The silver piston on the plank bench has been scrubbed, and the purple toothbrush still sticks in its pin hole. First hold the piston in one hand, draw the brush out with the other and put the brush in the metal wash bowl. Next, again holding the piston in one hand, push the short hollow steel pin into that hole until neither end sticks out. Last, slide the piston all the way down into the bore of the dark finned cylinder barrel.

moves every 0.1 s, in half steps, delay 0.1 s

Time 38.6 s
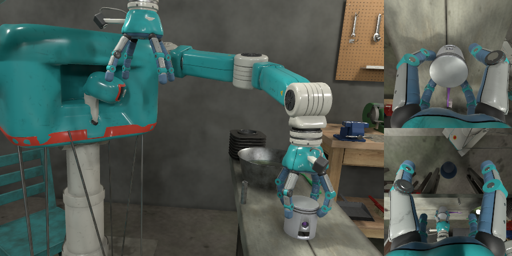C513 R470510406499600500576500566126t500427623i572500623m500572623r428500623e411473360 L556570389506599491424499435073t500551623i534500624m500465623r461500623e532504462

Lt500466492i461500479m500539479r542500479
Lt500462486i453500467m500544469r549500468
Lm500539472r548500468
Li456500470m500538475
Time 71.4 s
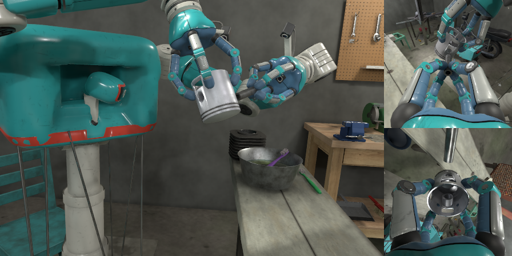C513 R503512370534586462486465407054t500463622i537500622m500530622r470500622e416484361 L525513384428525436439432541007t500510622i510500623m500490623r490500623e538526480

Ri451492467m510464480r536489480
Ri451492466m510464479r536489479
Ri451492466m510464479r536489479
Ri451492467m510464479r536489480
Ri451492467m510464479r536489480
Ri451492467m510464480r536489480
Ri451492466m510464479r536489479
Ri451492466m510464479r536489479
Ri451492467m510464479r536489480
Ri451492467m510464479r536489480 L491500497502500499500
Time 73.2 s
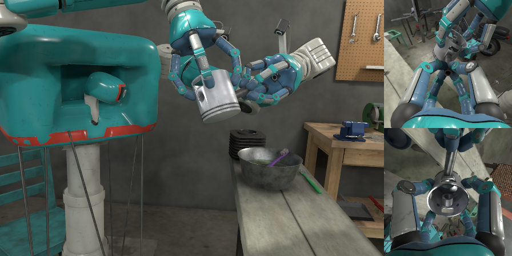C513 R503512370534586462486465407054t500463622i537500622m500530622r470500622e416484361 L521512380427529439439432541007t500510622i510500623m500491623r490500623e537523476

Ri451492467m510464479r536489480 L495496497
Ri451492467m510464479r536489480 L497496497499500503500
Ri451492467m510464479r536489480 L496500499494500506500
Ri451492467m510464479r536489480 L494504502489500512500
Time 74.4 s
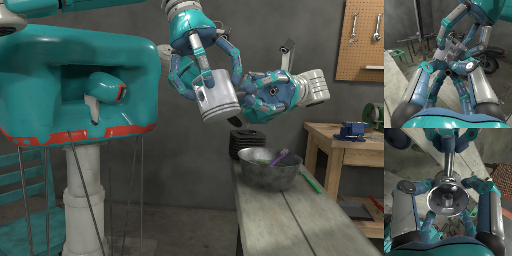C513 R503511370534586462486465407054t500463622i537500622m500530622r470500622e416484361 L520515379423503436453429552007t500510622i510500623m500491623r490500623e532535476

Ri451492467m510464479r536489480
Ri451492467m510464479r536489480
Ri451492467m510464479r536489480
Ri451492467m510464479r536489480
Ri451492467m510464479r536489480 L493500498
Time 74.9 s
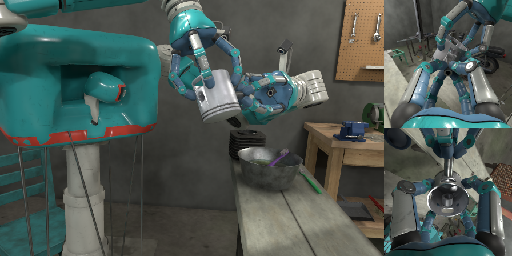C513 R503511370534586462486465407054t500463622i537500622m500530622r470500622e416484361 L519515379423503436453429552007t500510622i510500623m500491623r490500623e531535476

Ri451492467m510464479r536489480 L485500492
Ri451492467m510464479r536489480 L477500486
Ri451492467m510464479r536489480 L474500485
Ri451492467m510464479r536489480 L479502488
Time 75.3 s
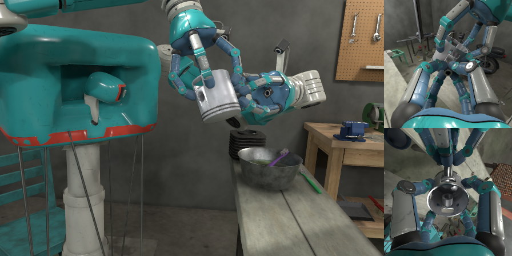C513 R503511370534586462486465407054t500463622i537500622m500530622r470500622e416484361 L516515376423503436453429552007t500510622i510500623m500491623r490500623e530535474

Ri451492467m510464479r536489480 L487502493
Ri451492467m510464479r536489480
Ri451492467m510464479r536489480
Ri451492467m510464479r536489480 L494500502
Ri451492467m510464479r536489480
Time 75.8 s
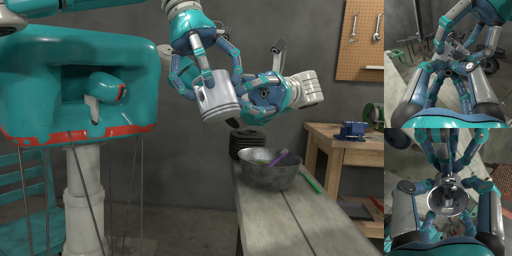C513 R503512370534586462486465407054t500463622i537500622m500530622r470500622e416484361 L515515375423503436453429552007t500510622i510500623m500491623r490500623e530536474

Ri451492467m510464479r536489480
Ri451492467m510464479r536489480 Lt500488493i481500488m499519488r519500489
Ri451492467m510464479r536489480 Lt500498499i496500498m500504498r504500498
Ri451492467m510464479r536489480 Lt500501500i501500500m500499500r499500500
Ri451492467m510464479r536489480 Lt500502500i502500500m500498500r498500500
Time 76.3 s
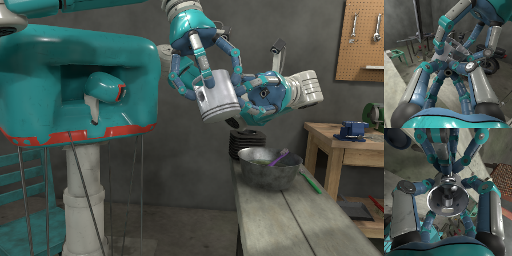C513 R503511370534586462486465407054t500463622i537500622m500530622r470500622e416484361 L515515376423503436453429552009t500512623i511500623m500490623r489500623e530536474

Ri451492467m510464479r536489480 Lt500503499i503500499m500497499r497500499
Ri451492467m510464479r536489480 Lt500503499i503500499m500497499r497500499
Ri451492467m510464479r536489480 Lt500503500
Ri451492467m510464479r536489480 Lt500501500i503500500m500496500r497500500
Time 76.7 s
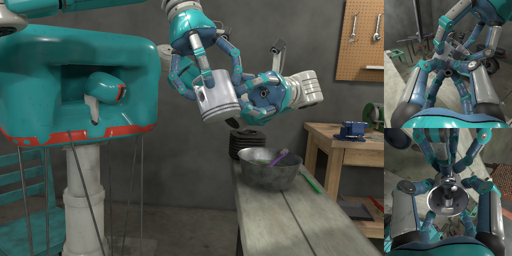C513 R503511370534586462486465407054t500463622i537500622m500530622r470500622e416484361 L515515376423503436453429552015t500515622i514500622m500487622r486500622e530536474

Ri451492467m510464479r536489480 Lt500501501i502500501
Ri451492467m510464479r536489480 Lt500501501i502500501r498500501
Ri451492467m510464479r536489480 L502500506
Ri451492467m510464479r536489480 L516500518501498497500
Ri451492467m510464479r536489480 L524498524504494492500m500499501
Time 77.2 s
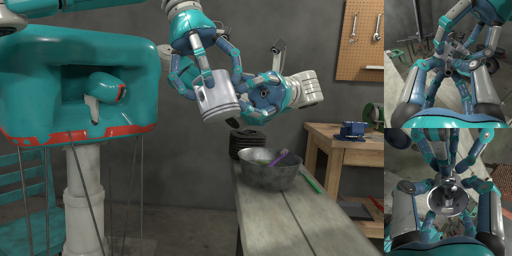C513 R503511370534586462486465407054t500463622i537500622m500530622r470500622e416484361 L516515376424504436453429552020t500517623i517500623m500483623r483500623e531535475

Ri451492467m510464479r536489480 L519496519507488487500
Ri451492467m510464479r536489480 L509496510510484484500
Ri451492467m510464479r536489480 L504498505512484484500
Ri451492467m510464479r536489480 L501498504508488487500
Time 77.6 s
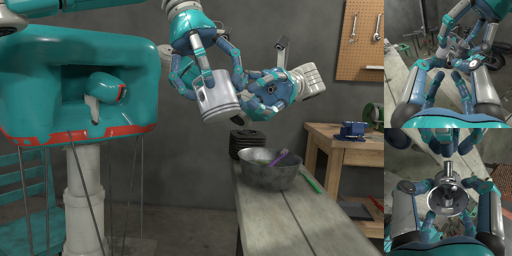C513 R503511370534586462486465407054t500463622i537500622m500530622r470500622e416484361 L521515380431514429442431543021t500517623i517500623m500482623r483500623e535532481

Ri451492467m510464479r536489480 L499500504
Ri451492467m510464479r536489480 L496500501501498497500
Ri451492467m510464479r536489480
Ri451492467m510464479r536489480
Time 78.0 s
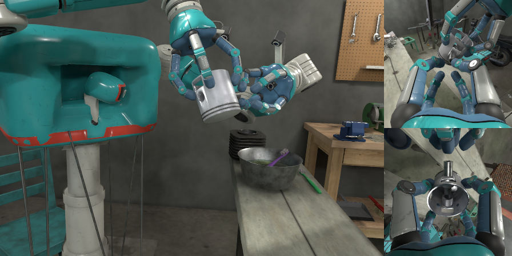C513 R503511370534586462486465407054t500463622i537500622m500530622r470500622e416484361 L521515380434519427437432539021t500517623i517500623m500482623r483500623e536531483

Ri451492467m510464479r536489480
Ri451492467m510464479r536489480 Lt500497500i498500500m500503500r503500500
Ri451492467m510464479r536489480 Lt500495500i495500500m500506500r506500500
Ri451492467m510464479r536489480 Lt500495500
Ri451492467m510464479r536489480 Lt500495500i495500500m500506500r506500500
Ri451492467m510464479r536489480 Lt500495500i495500500m500506500r506500500
